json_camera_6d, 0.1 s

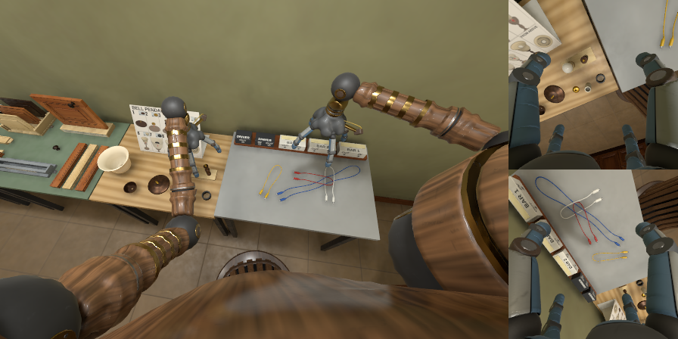R 279 -118 872, 0 48 88, -98 16 -9, 195, tips 0 -110 179, 109 0 179, 0 109 179, -109 0 179. L -274 -74 947, 0 48 88, 98 -16 8, 195, tips 0 110 179, 110 0 179, 0 -110 179, -110 0 179. Base. Camera 1086, 0 -47 -88
{"right": {"position": [0.279, -0.118, 0.872], "rotation": [0.178, 0.865, -0.470, -0.984, 0.156, -0.085], "gripper": 0.195, "thumb": [0.000, -0.110, 0.179], "index": [0.109, 0.000, 0.179], "middle": [0.000, 0.109, 0.179], "ring": [-0.109, 0.000, 0.179]}, "left": {"position": [-0.274, -0.074, 0.947], "rotation": [-0.178, -0.865, 0.469, 0.984, -0.157, 0.085], "gripper": 0.195, "thumb": [0.000, 0.110, 0.179], "index": [0.110, 0.000, 0.179], "middle": [0.000, -0.110, 0.179], "ring": [-0.110, 0.000, 0.179]}, "base": [0.000, 0.000, 0.000]}

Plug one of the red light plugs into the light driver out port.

{"right": {"position": [0.279, -0.118, 0.872], "rotation": [0.178, 0.865, -0.469, -0.984, 0.155, -0.088], "gripper": 0.195, "thumb": [0.000, -0.110, 0.179], "index": [0.109, 0.000, 0.179], "middle": [0.000, 0.109, 0.179], "ring": [-0.109, 0.000, 0.179]}, "left": {"position": [-0.274, -0.074, 0.947], "rotation": [-0.178, -0.865, 0.469, 0.984, -0.155, 0.088], "gripper": 0.195, "thumb": [0.000, 0.110, 0.179], "index": [0.110, 0.000, 0.179], "middle": [0.000, -0.110, 0.179], "ring": [-0.110, 0.000, 0.179]}, "base": [0.002, 0.013, 0.000]}
